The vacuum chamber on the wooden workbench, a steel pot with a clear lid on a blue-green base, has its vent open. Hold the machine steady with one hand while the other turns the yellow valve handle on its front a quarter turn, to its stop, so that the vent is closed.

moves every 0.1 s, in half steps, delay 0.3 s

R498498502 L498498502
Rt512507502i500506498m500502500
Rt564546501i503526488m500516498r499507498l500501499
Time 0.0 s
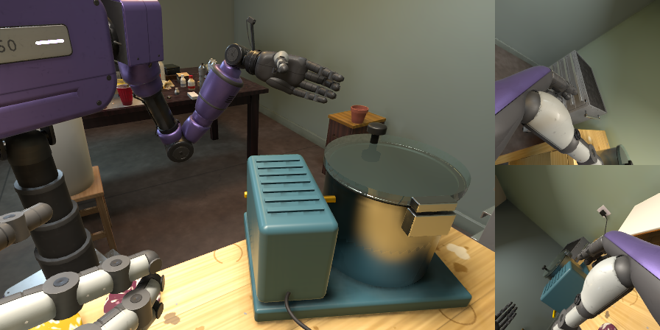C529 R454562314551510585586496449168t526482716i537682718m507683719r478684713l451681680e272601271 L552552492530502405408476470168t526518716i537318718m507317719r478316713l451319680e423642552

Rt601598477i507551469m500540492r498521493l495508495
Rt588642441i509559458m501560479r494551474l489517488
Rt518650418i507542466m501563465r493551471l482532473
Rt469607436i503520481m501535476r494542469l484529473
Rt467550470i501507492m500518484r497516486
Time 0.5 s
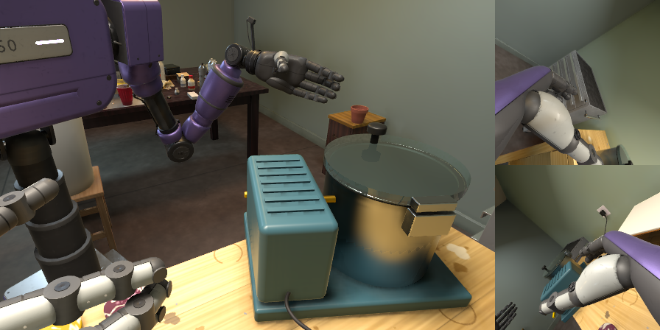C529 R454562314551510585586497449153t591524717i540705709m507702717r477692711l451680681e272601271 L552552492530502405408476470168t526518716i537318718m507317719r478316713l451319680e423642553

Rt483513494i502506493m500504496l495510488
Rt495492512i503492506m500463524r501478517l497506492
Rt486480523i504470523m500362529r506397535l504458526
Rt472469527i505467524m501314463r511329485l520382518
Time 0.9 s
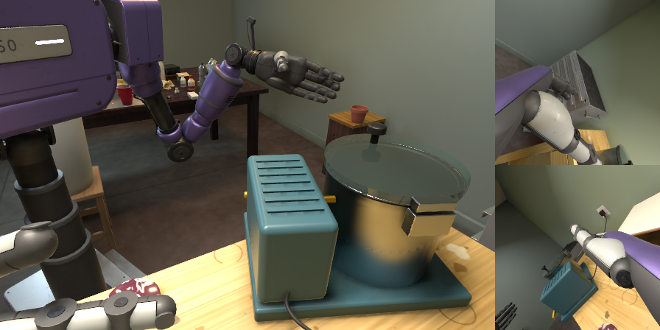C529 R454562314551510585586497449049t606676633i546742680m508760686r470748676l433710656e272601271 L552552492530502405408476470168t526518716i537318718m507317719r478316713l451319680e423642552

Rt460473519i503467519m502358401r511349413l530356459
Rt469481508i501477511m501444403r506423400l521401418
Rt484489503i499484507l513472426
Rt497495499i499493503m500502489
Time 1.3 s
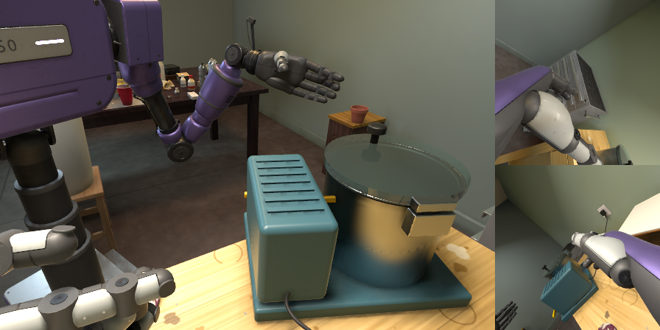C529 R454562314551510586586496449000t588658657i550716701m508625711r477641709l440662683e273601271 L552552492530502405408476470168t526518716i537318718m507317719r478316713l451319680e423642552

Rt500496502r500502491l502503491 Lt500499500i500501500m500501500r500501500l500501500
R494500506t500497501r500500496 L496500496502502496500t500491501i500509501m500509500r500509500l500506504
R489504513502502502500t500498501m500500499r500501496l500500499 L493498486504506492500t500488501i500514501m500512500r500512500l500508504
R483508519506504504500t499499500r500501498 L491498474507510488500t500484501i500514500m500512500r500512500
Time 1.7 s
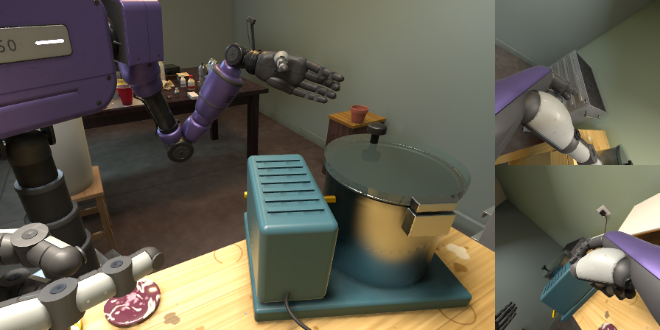C529 R454562314551510585586497449000t558639665i551693712m509570614r482564609l461565598e272601271 L552552492530502405408476470168t526518716i537318718m507317719r478316713l451319680e423642553

R479510523508504506500 L488500465511512481500t500494500i500510500m500512500r500512500
R477514527508504506500 L486500455513514477500t500494500m500505500r500505500
R479514527510504505500 L483500449513516475500m500505500r500505500l500502501
R482514529510502507500 L483500449513518473500t500495500i500502500m500499500l501506503
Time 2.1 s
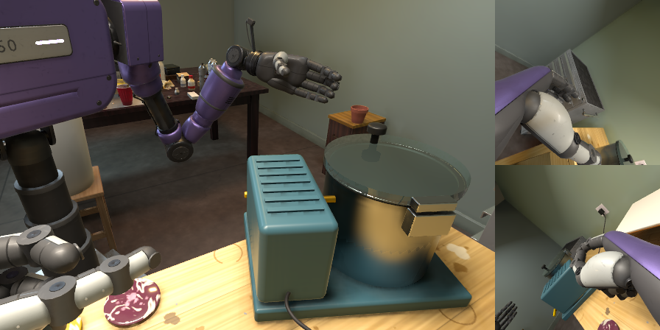C529 R452563316553509585585499447000t558637665i550692712m509571612r483565604l461566595e269600271 L551553489525504403405482474149t527506718i537332719m507328719r478328713l451327684e423642553

R486512529508502508500 L483500451513518473500t500499500i500501500m500502500l501506503
R487512529508502508500 L483500451513518473500i500499500
R487510529510502507500 L483500451513518473500i500499500e532496490
R491510528510504507500 L483500451511518473500e535496488
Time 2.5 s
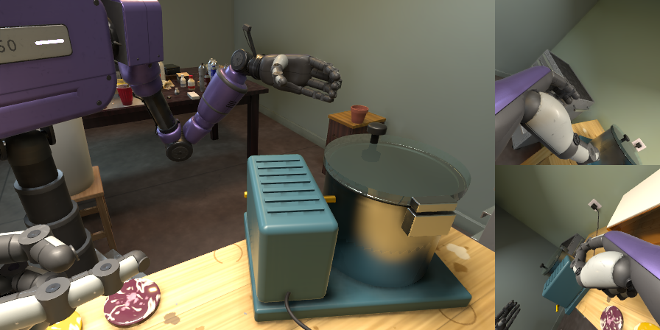C529 R448566322555505583583507444000t557636666i550692712m509571612r483566603l461566595e263599273 L547553477513510401401504487137t527500717i537337719m507335719r478335713l451330685e423642554

R494510530510504507500 L483500451511520473500e540496492
R498512532511504509500e525534521 L483500453511520473500
R502508532511506509500e531540524 L484498455511518473500
R504506534513506509500e540546530 L484498455509518472500
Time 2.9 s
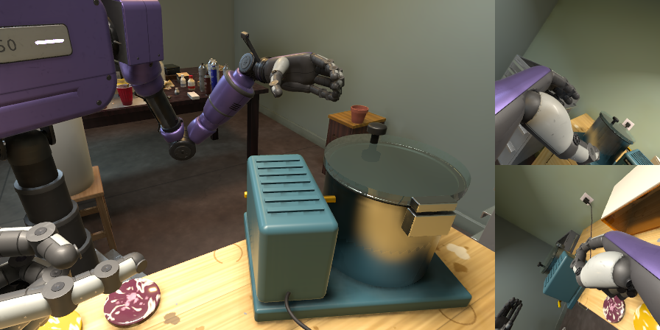C529 R446568327559503581580516442000t557636666i550692712m509571612r483566603l461566595e260604277 L543554465501519402404526504137t527499718i537337719m507336719r478336713l452334687e428640554

R508508534513506509500e546550534 L484500455509520472500
R514506533513506509500 L484500455509520474500
R520504533513506509500 L484500455509520474500
R522502535513506509500 L484498455509520474500
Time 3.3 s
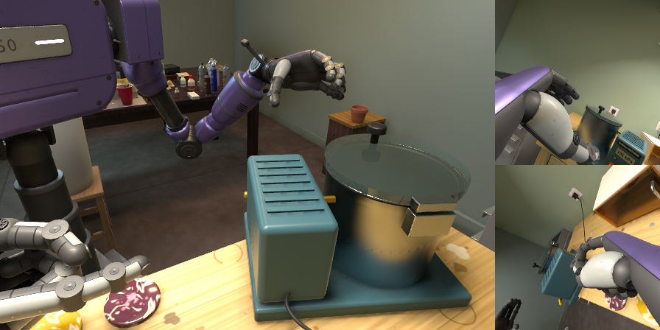C529 R447571333563500577574528439000t557636666i550692712m509571612r483566603l461566595e263613285 L539555454489528405414546523137t527499718i537337719m507336719r478336713l452334687e436638553

R524502533511508511500 L486498457509522474500
R526500533511508511500 L486500457509522472500
R528498535511508509500 L486500457507522472500
R530500536509508510500 L484500457507522474500
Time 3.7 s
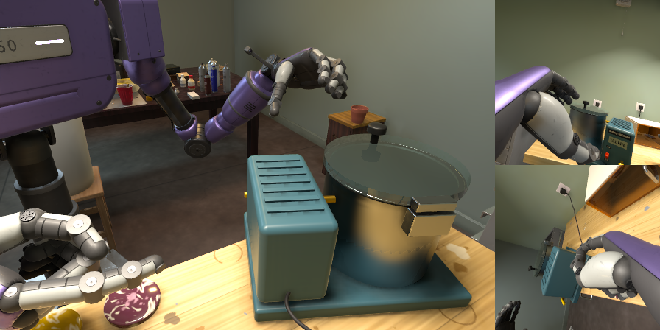C529 R451572339569497573568540438000t557636666i550692712m509571612r483566603l461566595e273625295 L535556444480538410432561541137t527499718i537337719m507336719r478336713l452334687e447635552

R530500536509508510500 L484498459507520474500
R530498538509508510500 L484498461507520472500e562476461
R528496541509508510500 L484498461507522472500
R528498541509508510500e582512532 L486498459507522474500
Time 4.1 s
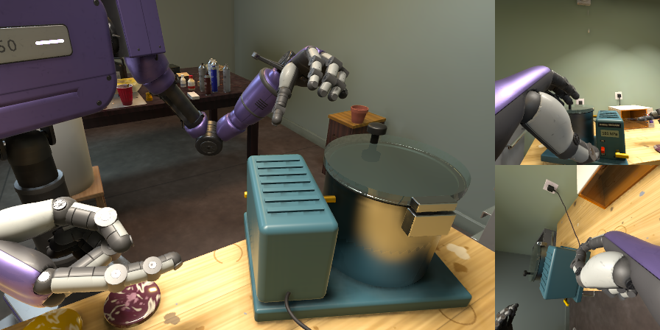C529 R458573345574497567559551437000t557636666i550692712m509571612r483566603l461566595e288634306 L532557434473549417456570556137t527499718i537337719m507336719r478336713l452334687e461630548

R528498545509506510500e580508532 L486500461507522474500
R529500549507506510500e578506538 L484500461505522474500
R527498551507508510500e576506542 L484500461505522472500
R523498555507508510500e571496522 L484500463505522472500
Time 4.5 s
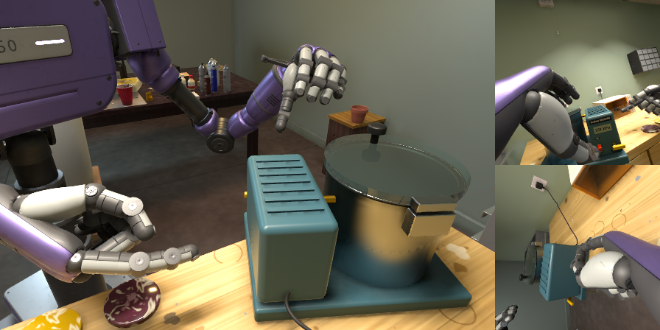C529 R465572353580498561550559437000t557636666i550692712m509571612r483566603l461566595e305639316 L529558425470560426483573566137t527499718i537337719m507336719r478336713l452334687e474624541

R521502557507508510500e568486500 L484498463505522474500
R519502559505508510500e565490513 L484500463505524474500
R515504561505506510500e562496537 L486502463505524474500
R511504565505504510500e557500549 L486500465505522474500
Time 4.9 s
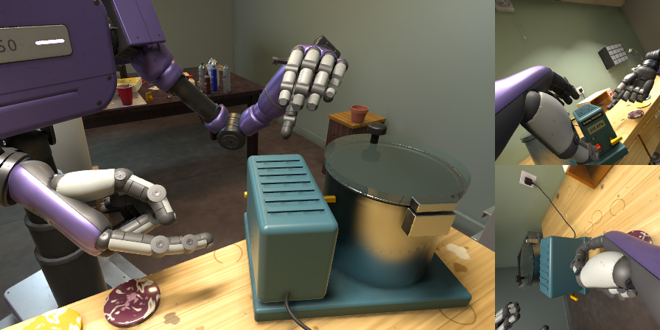C529 R471573363584500555541566437000t557636666i550692712m509571612r483566603l461566595e320641325 L525560417470569435513571569137t527499718i537337719m507336719r478336713l452334687e486616534

R510506568505504510500e553500551 L484500465505522472500
R507506566504506508500e545498552 L484500465505522472500
R503506566504506508500e539498552 L484502465505522474500
R502508568504504508500e541490526 L484502467505524474500e540450458
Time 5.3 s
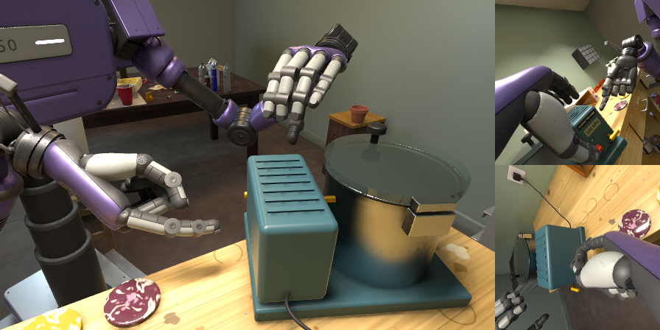C529 R475574376587503549532571438000t557636666i550692712m509571612r483566603l461566595e333641335 L523561409472578444540562567137t527499718i537337719m507336719r478336713l452334687e497607524

R500508568504504508500e549478485 L484502467505524474500e543442474
R497508566502504506500e554468463 L486502467505522474500e541436482
R495508566502502508500e558464457 L484504469503522474500e537438480
R494510566502500508500e562460459 L484504469501524474500e533440476
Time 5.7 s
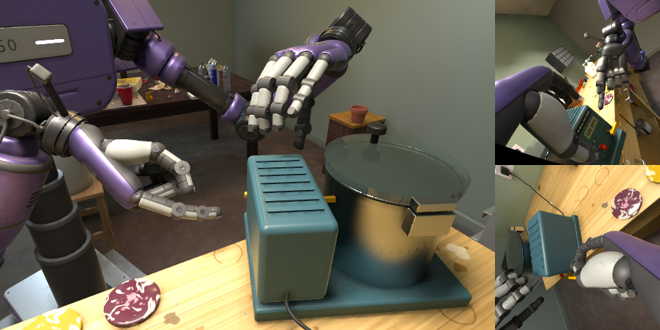C529 R477576390590507543524575438000t557636666i550692712m509571612r483566603l461566595e342640346 L520563401479586453565548558137t527499718i537337719m507336719r478336713l452334687e506596514

R492510567502500508500e562458463 L486504469503524474500e533434480
R491510561502498508500e549466483 L486504471503520476500e529434482
R493510554500498508500 L487502477501518478500e521450475
R492508544500498506500 L489502483499514482500e511470473
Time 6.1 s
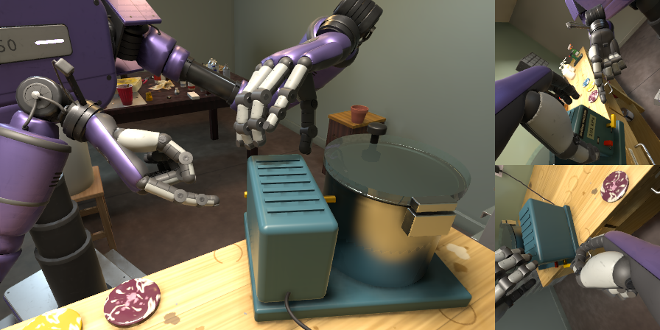C529 R476578404592509537518577439000t557636666i550692712m509571612r483566603l461566595e355633342 L518565394489591461584530545137t527499718i537337719m507336719r478336713l452334687e514582511

R494506532500498506500e497506526 L493500488497510488500e507478480
R495502520e493508514 L496498492498506494500e505486486
L496498498
hold
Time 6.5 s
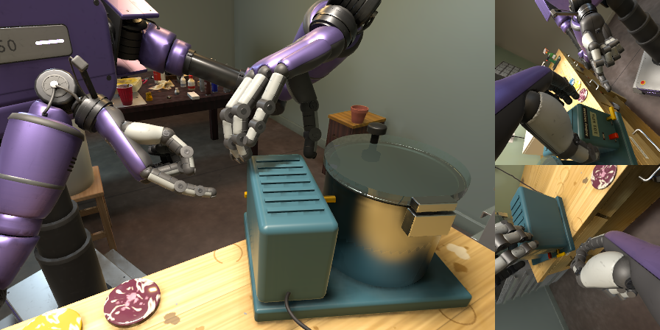C529 R474581415593512535513578439000t557636666i550692712m509571612r483566603l461566595e364629345 L516567388500594465594512531137t527499718i537337719m507336719r478336713l452334687e520569508

hold
hold
hold
R498498502
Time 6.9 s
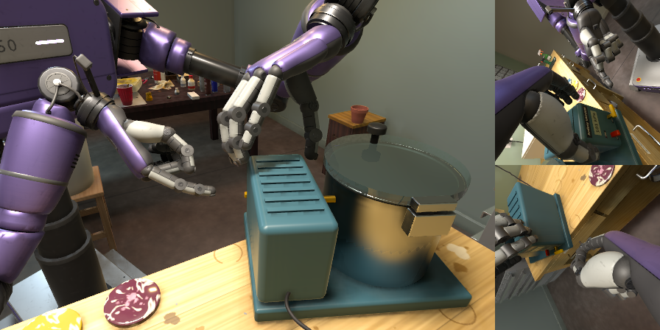C529 R474581418592513536512579440000t557636666i550692712m509571612r483566603l461566595e364630349 L516567387501594465595509528137t527499718i537337719m507336719r478336713l452334687e520567507

R496496504 L496496502
hold
L496496502
hold
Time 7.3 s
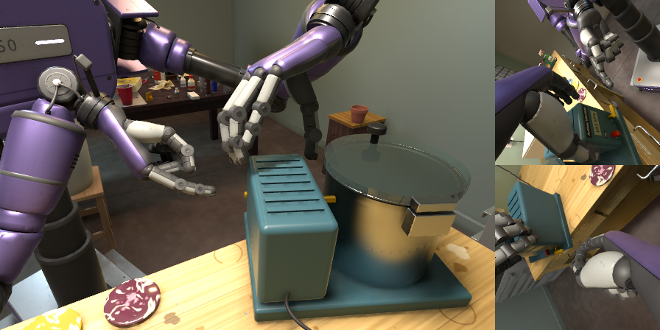C529 R474581418592513536513579440000t557636666i550692712m509571612r483566603l461566595e364630349 L516567387501593464595510529137t527499718i537337719m507336719r478336713l452334687e520567508

hold
hold
Le508478502
Le513460517
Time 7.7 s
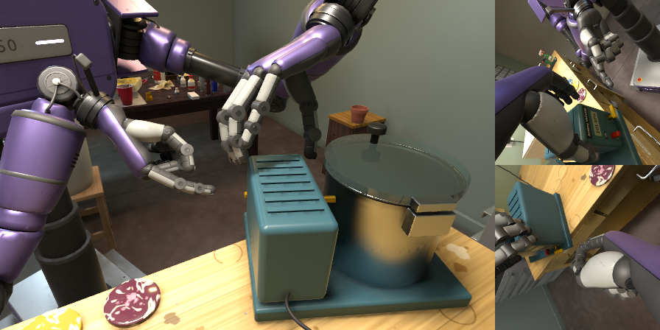C529 R474581418592513536513579440000t557636666i550692712m509571612r483566603l461566595e364630349 L516567387501593464595510529137t527499718i537337719m507336719r478336713l452334687e520567508

Le513454521
Le513454521
L498496502e511456519
Le509458518
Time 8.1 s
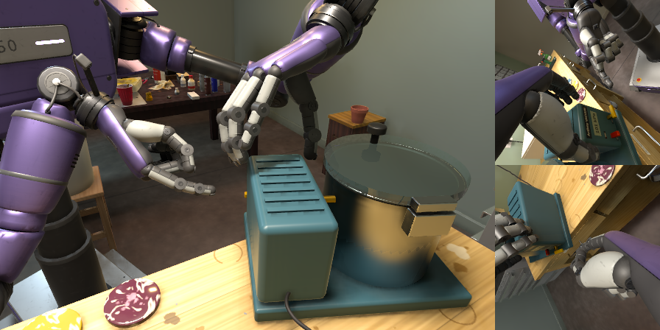C529 R474581418592513536513579440000t557636666i550692712m509571612r483566603l461566595e364630349 L516567387501594465595509529137t527499718i537337719m507336719r478336713l452334687e522563511

Le509456514
Le507458514
Le506458508
Le504460508
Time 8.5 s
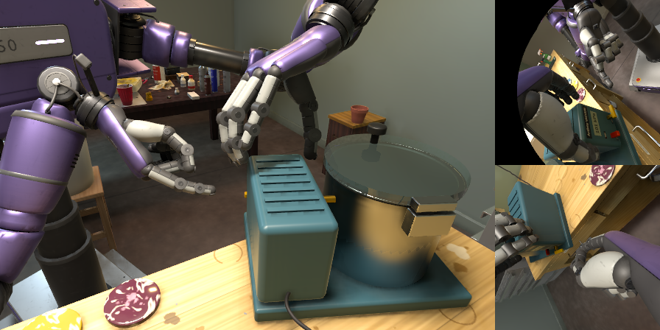C529 R474581418592513536513579440000t557636666i550692712m509571612r483566603l461566595e364630349 L516567387502594465595509529137t527499718i537337719m507336719r478336713l452334687e524551519

Le504460504
Le504458502
Le504460498
Le504462494
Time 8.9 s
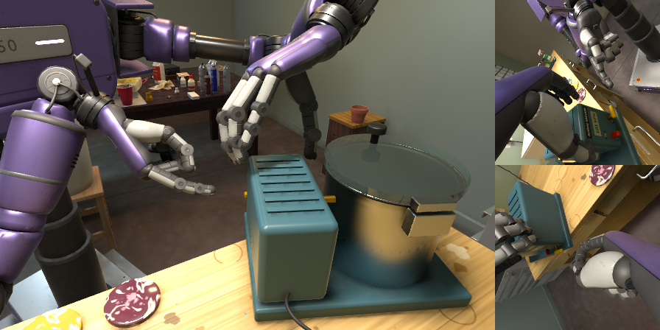C529 R474581418592513536513579440000t557636666i550692712m509571612r483566603l461566595e364630349 L516567387501594465595509529137t527499718i537337719m507336719r478336713l452334687e526541525

L498496502e502462496
Le502458492
Le501460490
Le501462486
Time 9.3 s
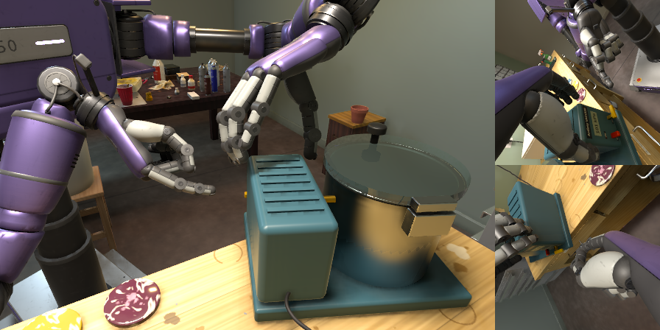C529 R474581418592513536513579440000t557636666i550692712m509571612r483566603l461566595e364630349 L516567387501594465595509529137t527499718i537337719m507336719r478336713l452334687e526530529

Re493498488 Le499460486
Le501458484
Le499464482
Le499464482
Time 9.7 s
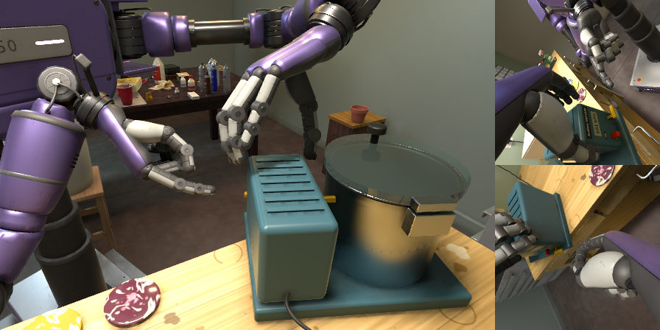C529 R474581418592513536513579440000t557636666i550692712m509571612r483566603l461566595e364630349 L516567387501594465595510529137t527499718i537337719m507336719r478336713l452334687e525520532

hold
hold
hold
hold
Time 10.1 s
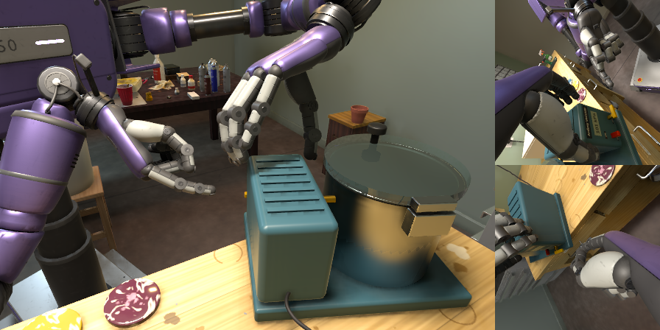C529 R474581418592513536513579440000t557636666i550692712m509571612r483566603l461566595e364630349 L516567387501593464595510529137t527499718i537337719m507336719r478336713l452334687e524510533

hold
hold
R506502498502500500500 L499514488t500491500i500508500m500508500r500509500l500506503
R516504495 L499530476t500487500i500512500m500512500r500512500l500510504e509512451
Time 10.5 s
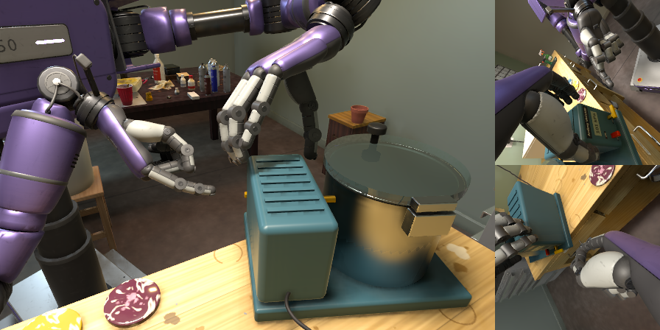C529 R474581418592513536513579440000t557636666i550692712m509571612r483566603l461566595e364630349 L516567387501593464595510529137t527499718i537337719m507336719r478336713l452334687e524509534

R524506493502502500500 L498540470t500487500i500512500m500512500r500512500l500511503e509514449
R530504490502502500500 L501536472t499496500i500512500m500512500r500512500l500512501
R534504492504502498500 L501528482t499500500i500512500m500498500r500501501l500512500
R537508488 L501526486i500512500l500511500
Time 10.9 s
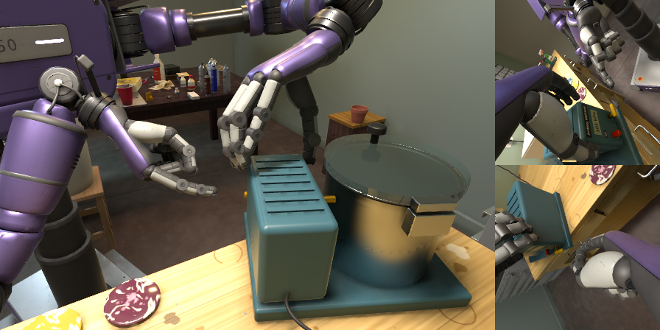C529 R475581418592513536512579440000t557636666i550692712m509571612r483566603l461566595e364630349 L516570384501593464595510529122t527492718i537344719m507343719r478343713l452340690e525510531

R537510486504502500500 L504516492t501497501i500499500m500501500
R535506488504502500500 Lt501484501i500505500m500507500l500498500
R533504488504504500500 L500498502t502471500i499512499m500511499r500504500
R536504490506504500500 Lt502461498i499519499m500511499r500505500
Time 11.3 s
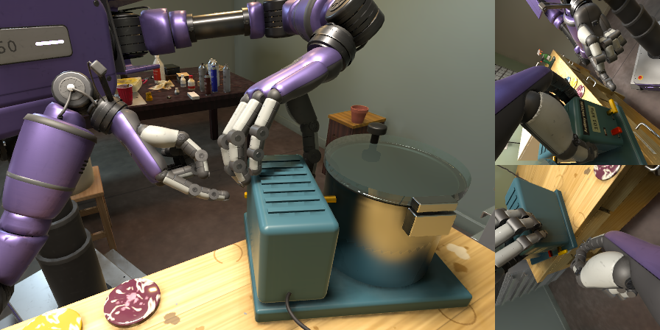C529 R484583415593512535512581442000t557636666i550692712m509571612r483566603l461566595e364630349 L515576380500593464596510527117t525494717i537356719m507346719r478343713l452356691e526512526

R532500492506504498500
R524496495504502498500 Li499519499m500512499r500506500
R512486497502502500500 L498500502i499520498
R504480500e514486495
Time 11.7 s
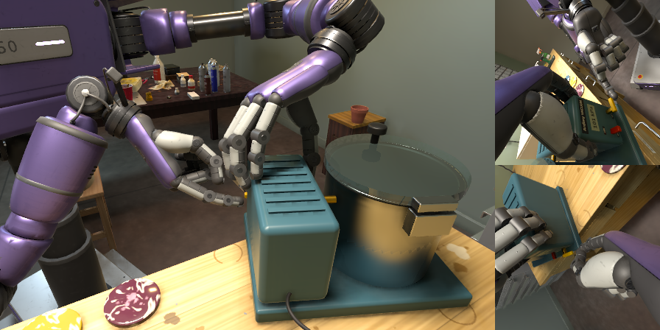C529 R492584412593510534511583445000t557636666i550692712m509571612r483566603l461566595e364631351 L516577379501593464596510528113t525491718i537355719m507348719r478342713l452354691e526512526

R498478504496498500500e517480483 L498502502
R498476506492496498500e523478475
R498476506490496499500i502495502e528476470 L496502502
R500476508490496501500i503493502e530472468
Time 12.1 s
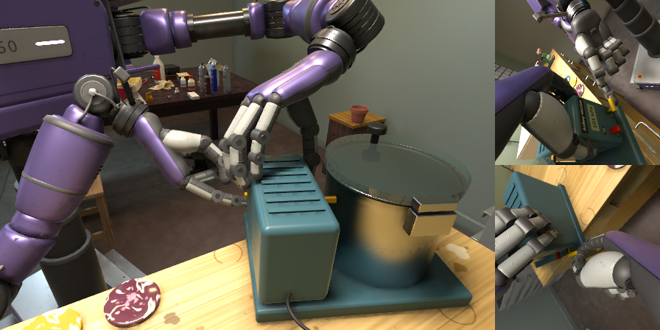C529 R496582411594510533510584447000t557636666i549695712m509571612r483566603l461566595e366629352 L516577379501593464596510528113t525491718i537355719m507348719r478342713l452354691e526512526

R504476508488496499500i503492503e530470468
R508476506488496499500i504490504e528470466
R512480507488494499500i504489504e526470465 L496502500
R516482507488494497500i504488504e524468463 L496500500
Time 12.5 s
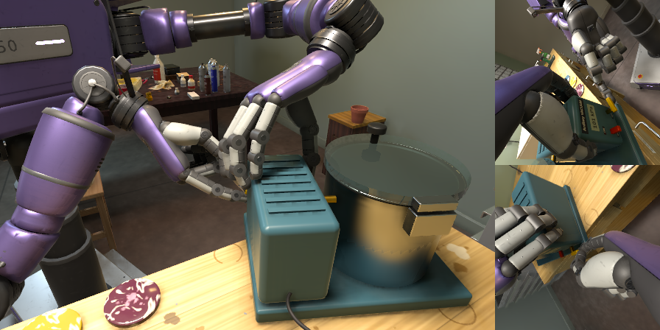C529 R496579412593512535511582444000t557636666i548698710m509571612r483566603l461566595e371625348 L516577379501593464596510528113t525491718i537356719m507349719r478342713l452354691e526512526

R518486507488494497500i505487504e520472461
R518490505490492497500i505487504e514476461
R516492505490492495500i506486505e508484462
R510494505e500490462
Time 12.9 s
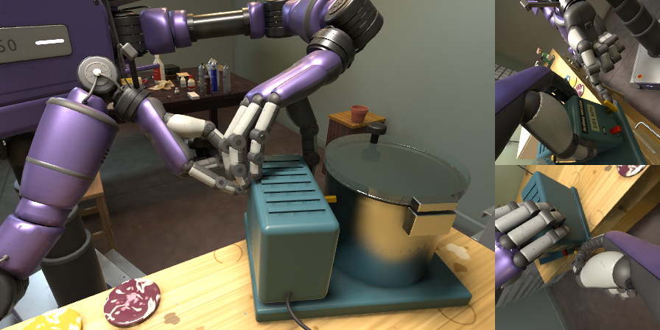C529 R498576413592515536510579440000t557636666i548697711m509571612r483566603l461566595e378618345 L516577379501593464596510528113t525491718i537356719m507349719r478343713l452354691e526512526

R496496504494492492500i506487505
R480494501i505487504 L496498498
R468496502i503490503 L498498498
R464498502
